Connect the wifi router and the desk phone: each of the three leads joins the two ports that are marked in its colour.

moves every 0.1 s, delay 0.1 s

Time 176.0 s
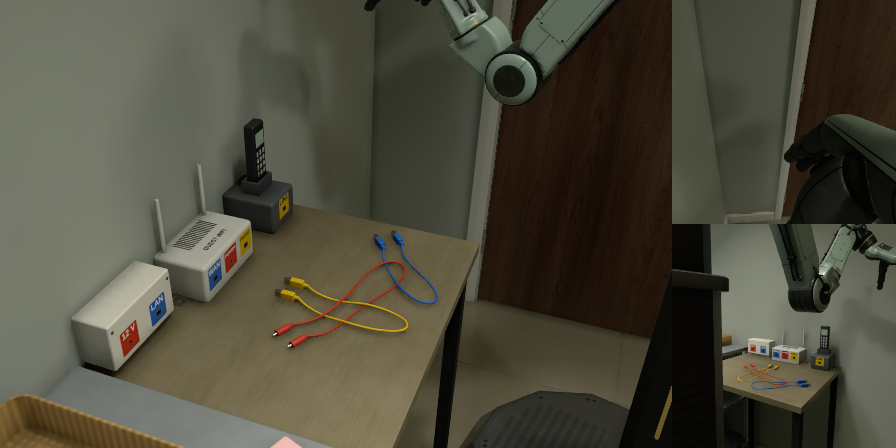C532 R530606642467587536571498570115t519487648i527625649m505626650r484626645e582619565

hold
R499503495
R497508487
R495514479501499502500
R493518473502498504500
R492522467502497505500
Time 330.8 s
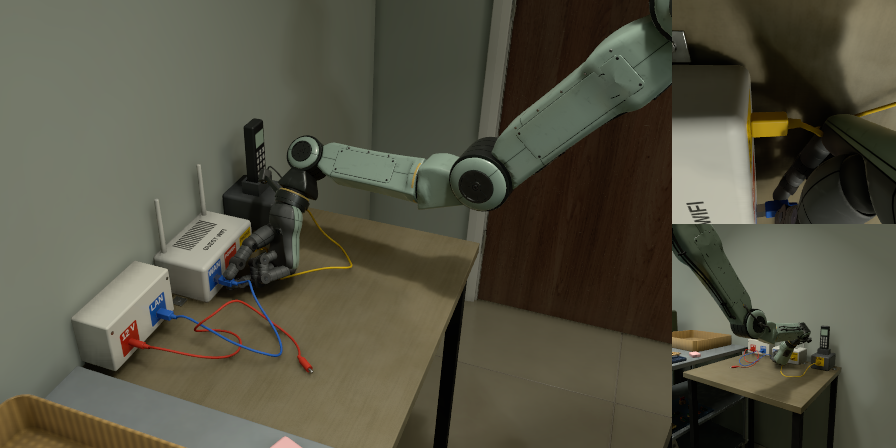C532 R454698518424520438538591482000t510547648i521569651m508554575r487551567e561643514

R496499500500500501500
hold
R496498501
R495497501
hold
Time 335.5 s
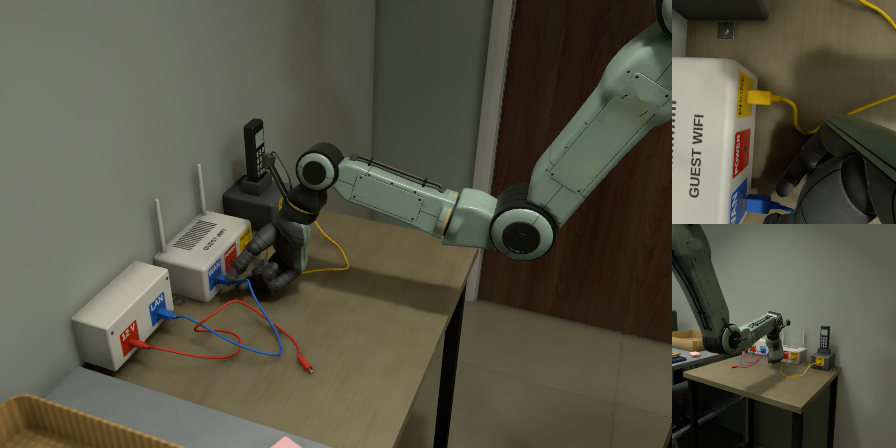C532 R457698515423549459533585541008t519537649i521576650m508553589r487548580e575655497

Rt500505500i501495500
Rt500505500i501495500
Rt500505500i501495500
Rt500505500i500495500
Rt500505500i500495500
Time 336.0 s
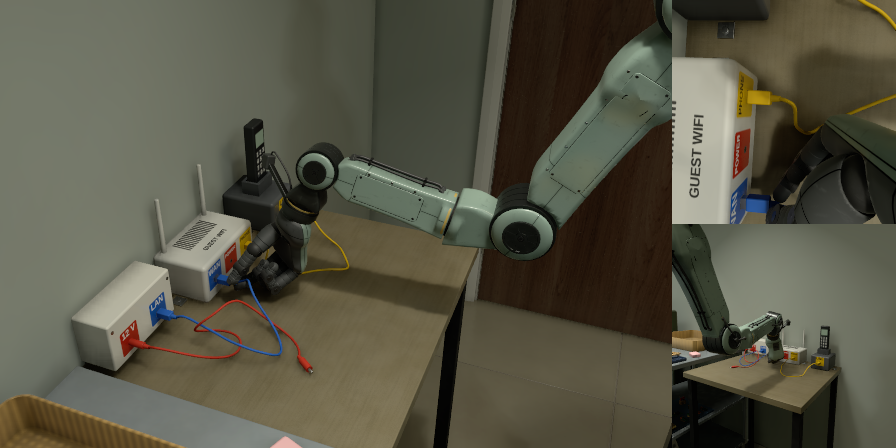C532 R457698515423549459533585541000t519544649i522568650m508553590r487548580e575655497

Rt500502500i500499500
Rt501512496i502488496m500500498r500500498
Rt503522492i504478492m500500496r500500496
Rt503528489i505472488
R499500499m500500496r500500496
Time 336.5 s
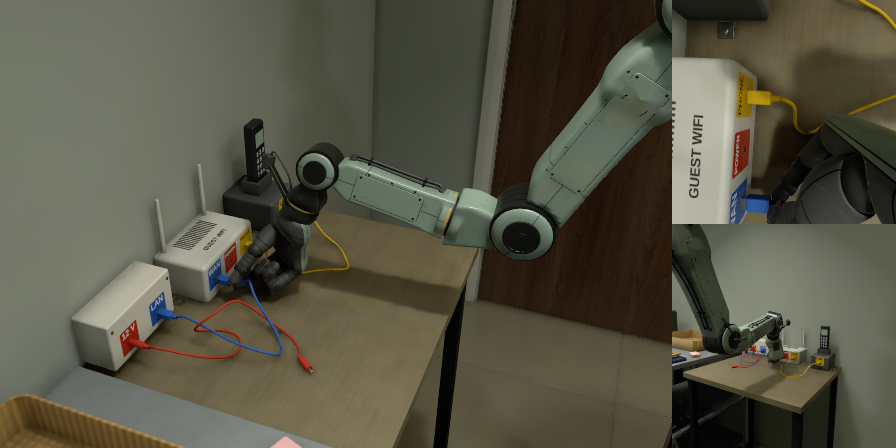C532 R458698515423549459533585541000t519547649i522566651m508553587r487548577e575655497

R498501499500500501500m500500496r500500497
R497501500i504473488m500500496r500500497
R496499501m500500496r500501497
R495498501m500500496r500501497
R494498502
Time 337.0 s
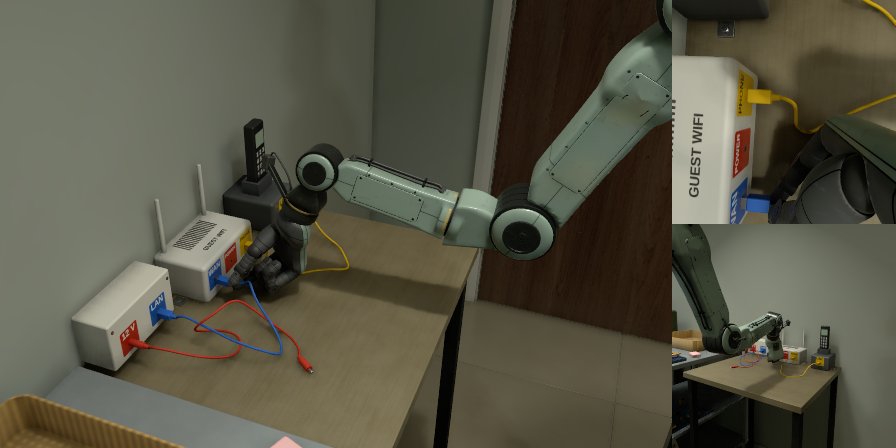C532 R457698515423549459533585541000t518548649i523566651m508553581r487549572e575655497

R493497502m500500497r500501497
R492496502
R491496502m500501498r500501498
R490496502m500501498r500501498
R489495503
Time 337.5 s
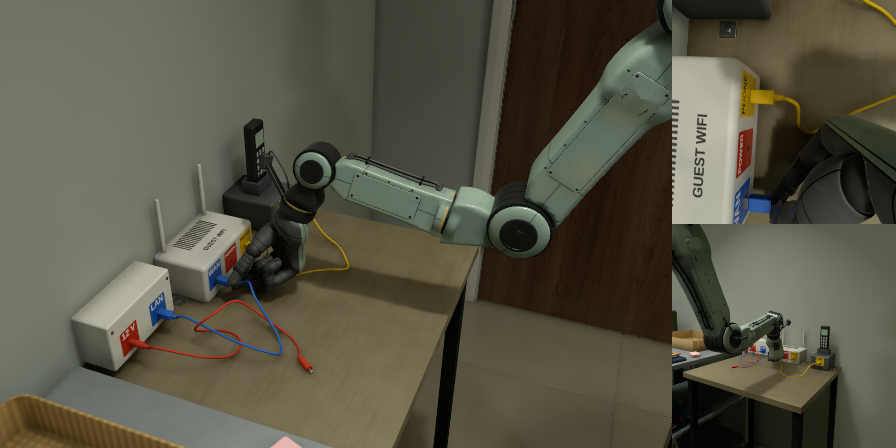C532 R457697515423550459534585540000t517548649i522566651m508553577r487550568e574654497

R489495503
R488495503
R490496502
hold
R490496501
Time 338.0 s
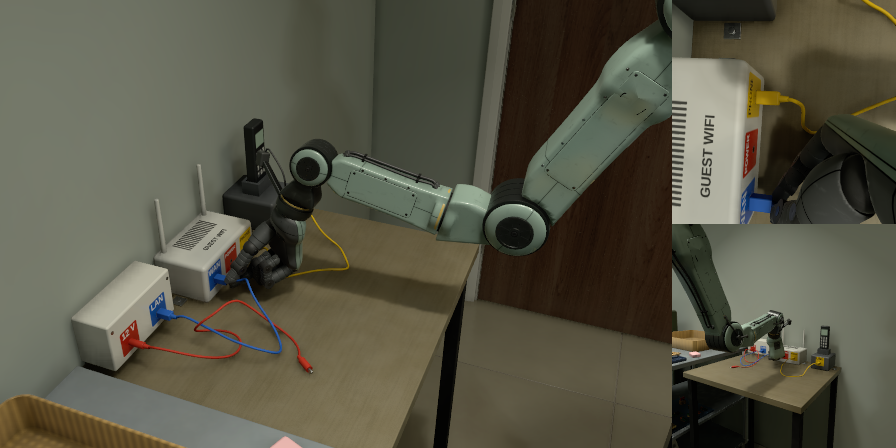C532 R455697516424550459534585540000t517549648i522567651m508554576r487551567e572653498

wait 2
R494499501t505522491i504474489m500500501r500500501
R497501500t504508496i502488495m500501504r500499505
R498502500t503493499i499504498m500499510r500499508
R499503500t502488500i498510499m500501509r500499509
R500502500t502488501i498512500m500500506r500499507
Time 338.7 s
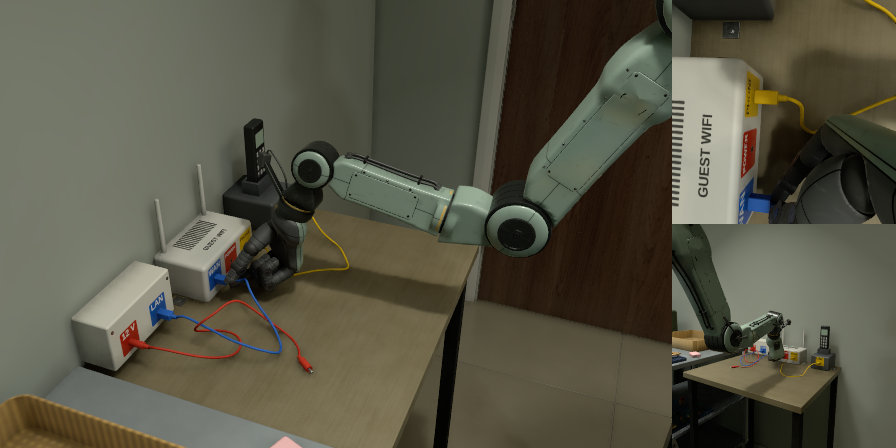C532 R456697516423549459533585540000t518547648i523567651m508554578r487550570e573654497

R502501500t501489501m500500503r500499505
R505499501t500496500i499502500m500500502
R507497502t499500500m500500502
R510494503t500502500m500499502
R513492503i500499500
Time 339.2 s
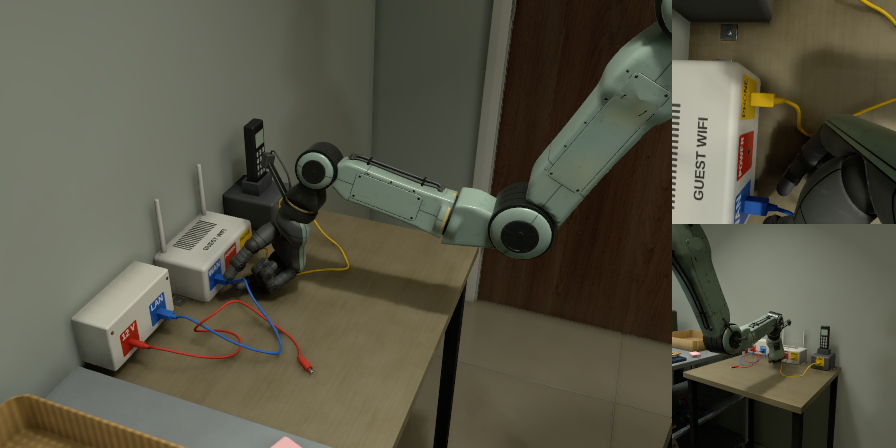C532 R457697516423549459532585541013t519534649i521578650m508554587r487549580e575655497

R516489502
R517486502m500500501
R515486501m500500501
R513487499
R511490494501498501500
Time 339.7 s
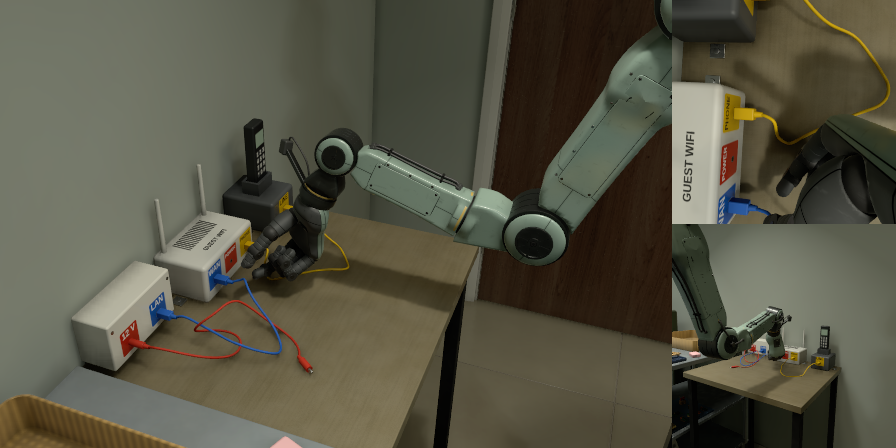C532 R466691518423549460532585541010t519535649i521577650m508553589r487549580e581657496

R509491490502495502500
R507494490504491504500
R504498493505488505500
R503499495506486506500
R502500495506485506500
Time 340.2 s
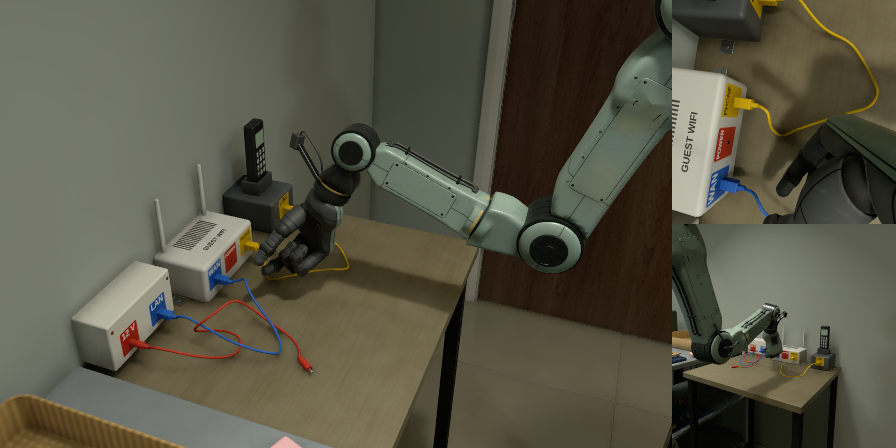C532 R470687513426547453522584549010t519535649i521577650m508553590r487549580e586659494

R502500495506485506500
R502499495507486506500
R502500495507486506500
R502500494507485506500
R502500494507485506500
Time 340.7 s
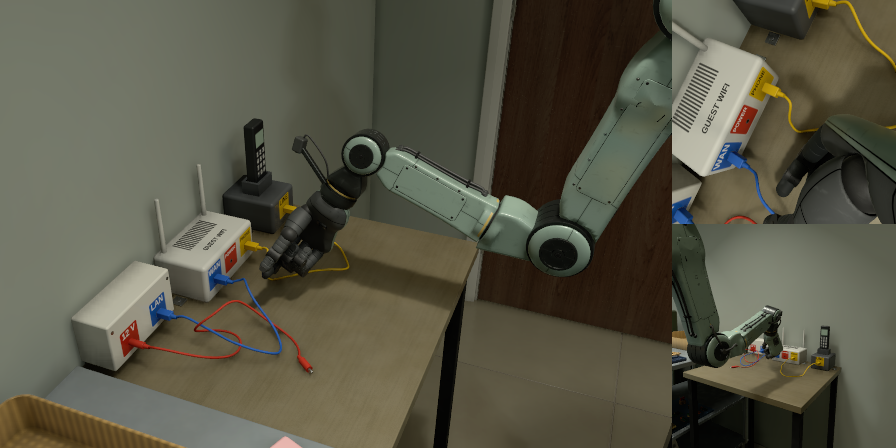C532 R472687510436546439497578562010t519535649i521577650m508553590r487549580e590660494

R502500494506486506500
R502501493506486506500
R502500493507485506500
R502500493507485506500
R502501493506486506500
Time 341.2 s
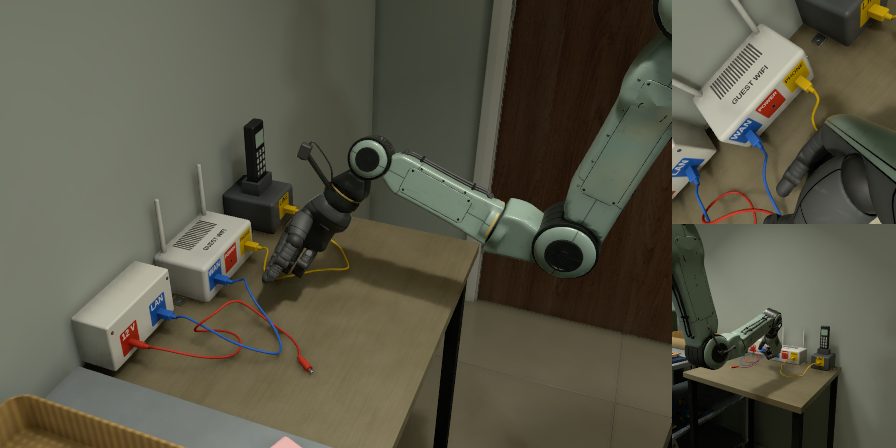C532 R473687506450549429470567567010t519535649i521577650m508553590r487549580e592661493

R502501493506486506500
R502501493507485506500
R502501493506487506500
R502500494505489505500
R501500495504491504500
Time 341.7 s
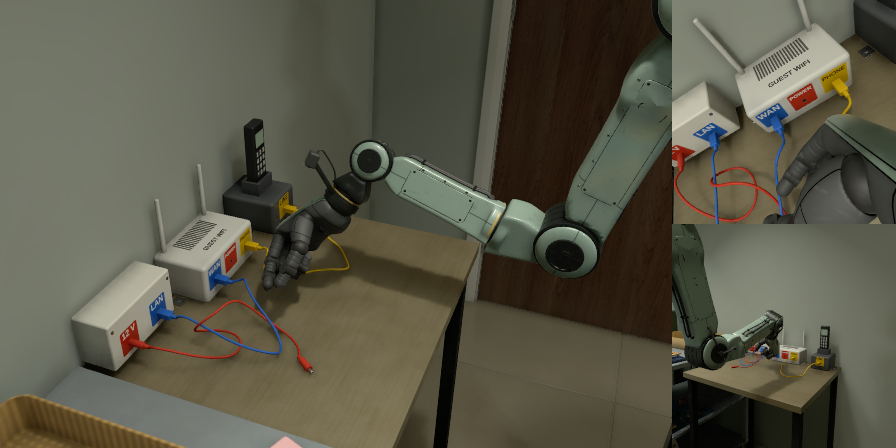C532 R475688501464553423445554563010t519535649i521577650m508553590r487549580e593661493

R500500496503493503500
hold
R501500499
hold
R500500500
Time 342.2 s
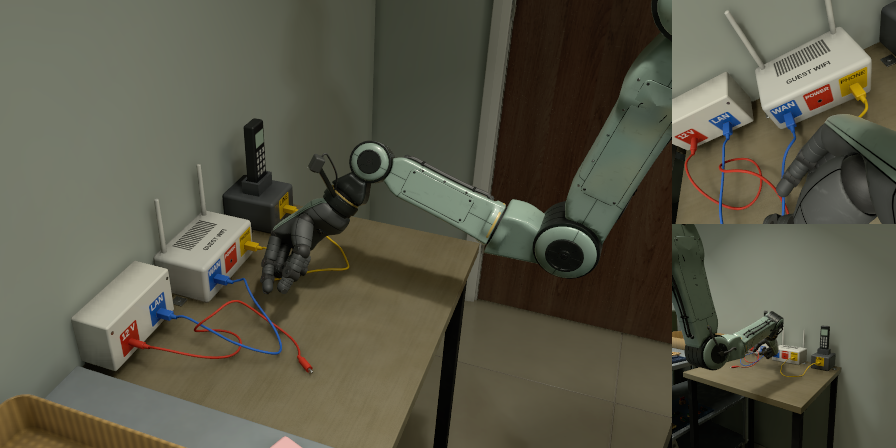C532 R476688500470555422436549560010t519535649i521577650m508553590r487549580e593661493

hold
Rt500495501i499507502
Rt499481503i498523503
Rt500466502i499534501
Rt500461498i500536497
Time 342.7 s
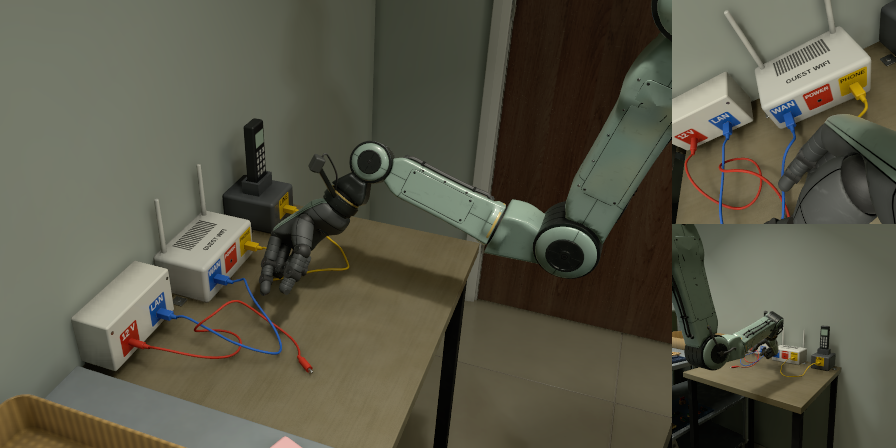C532 R476688500470555422436549560029t519524651i519592653m508553590r487549580e593661493

Rt501470496i501527496
hold
hold
hold
hold
R501500498501496501500t500501501i500498501
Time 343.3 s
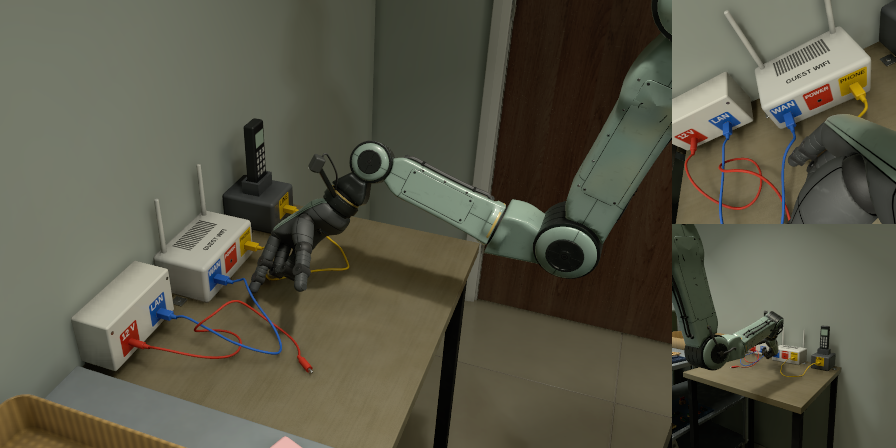C532 R476688500470555422436549560081t520488648i520624649m508553590r487549580e593661494

R502500496503493503500t500505501i500494501
R501500495504491504500t500508501i499491501
R501501494505490504500t500511501i499490500
R502501493506488505500t500509501i500490500
R502501491506486506500t500507499i500490500
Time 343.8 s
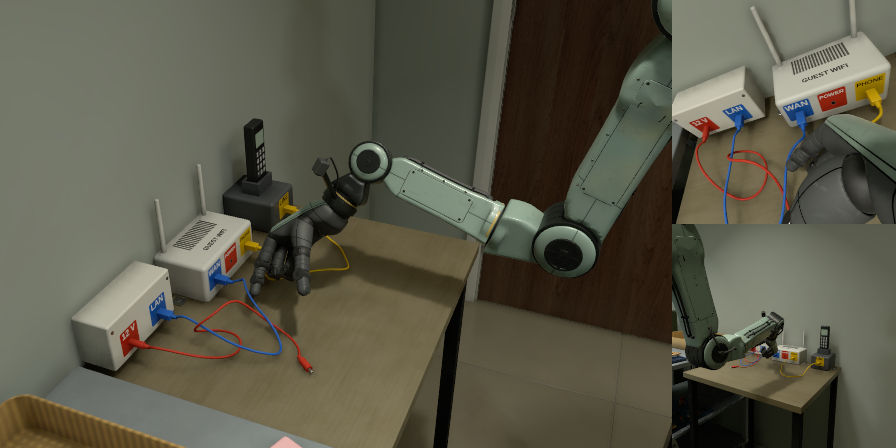C532 R476688498476558422428543554072t520493649i520615650m508553590r487549580e593661494

R502501491506485506500t500505499i500490498
R502502492507485506500t500507499i500490492
R502502492507486506500t500508499i501490486
R502501491506486506500t500509494i502491483
R502501491506485506500t500511487i502491488
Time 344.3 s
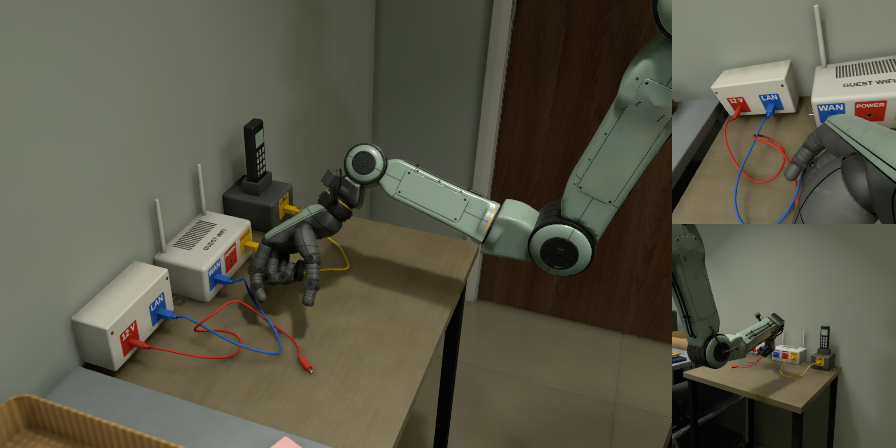C532 R478689493491567426410527535047t520508649i520596642m508553590r487549580e591661494

R501502492507485506500t501511483i502491495
R502503492507486506500t502509485i502490499
R502502492506486506500t502509492i501493500
R502502491506486506500t501510497i501495500
R502502492507485505500t500509499i500496500
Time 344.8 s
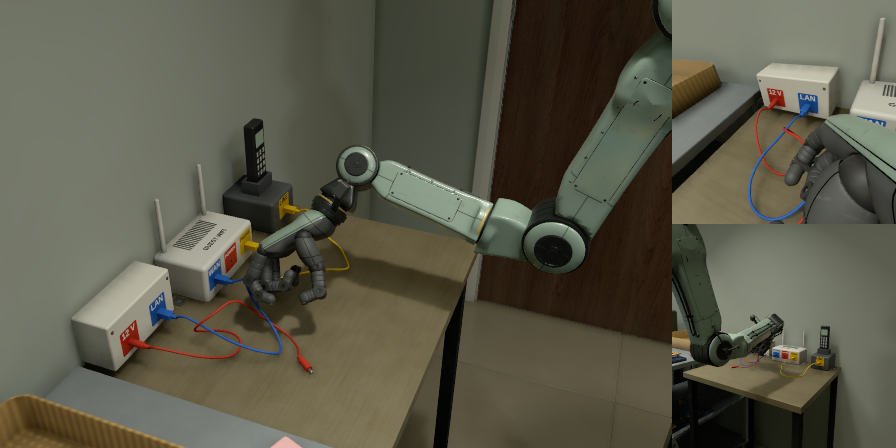C532 R480691489501574433402514514026t522523630i523582631m508553590r487549580e588660495

R502503492507485505500
R501503492506486506500t500501500
R502503492506486506500t500501500
R502502493507486506500t500501500
R501503493507485506500t500501500
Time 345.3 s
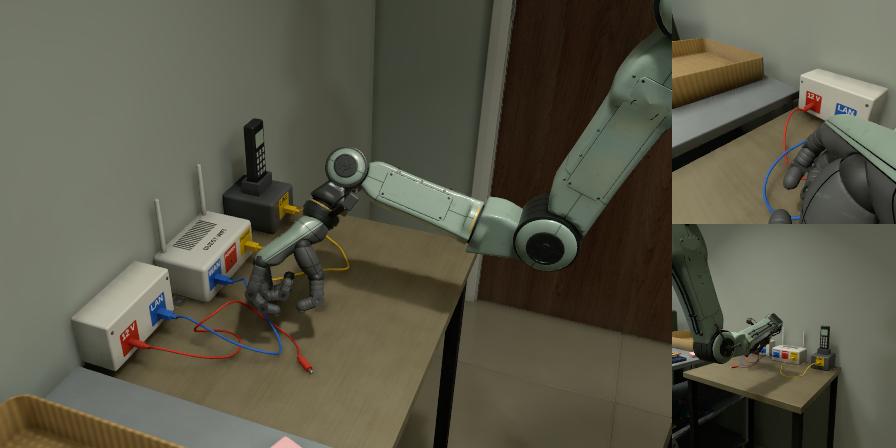C532 R481693484510584446401502484014t522532629i523577631m508553590r487549580e585659495

R502504492506485506500t501503499i501496499m500500499r500500499
R502504492506486505500t500501500i500500499m500499500r500499500
R502505493506487505500t500502500i500501500
R503507492505490504500r500500501
R503510491504492503500
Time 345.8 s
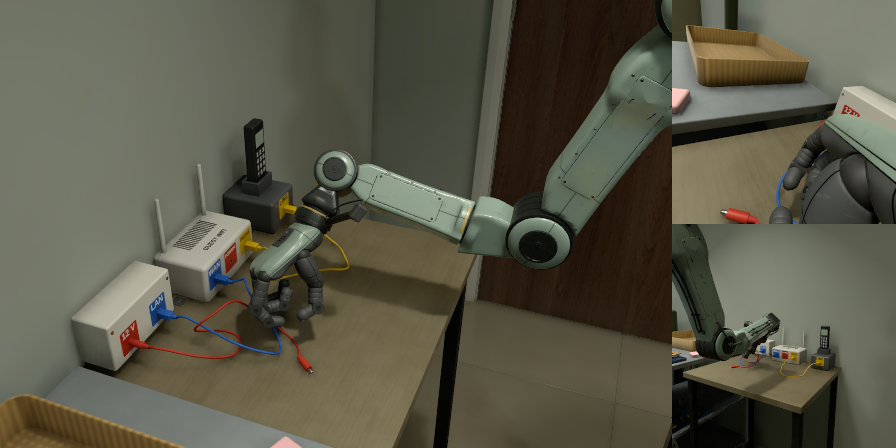C532 R482695481514591461410495458010t522535628i524576630m508552590r487548580e581658495

R502512493m500501500
R501512496500499501500
R501508498
hold
hold
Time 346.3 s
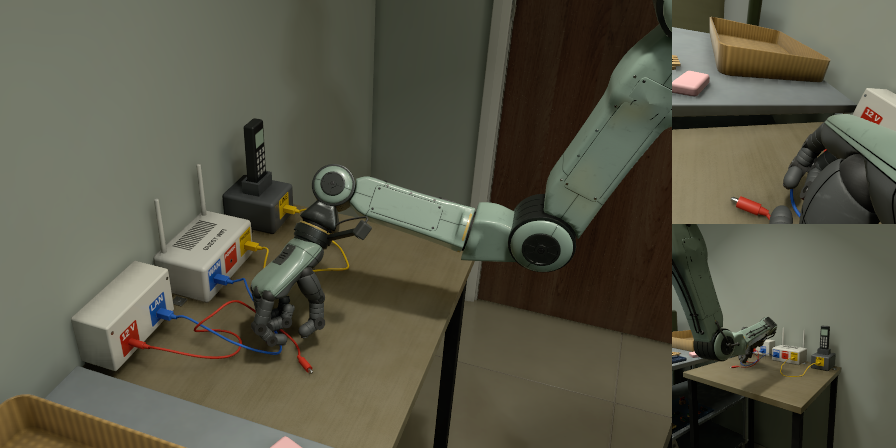C532 R483701478513593465413494451010t522536629i524577630m508553590r487548580e582658493

hold
R503503496500498500500
R505506492500496500500
R506509489500496499500
R507512489
R506513491
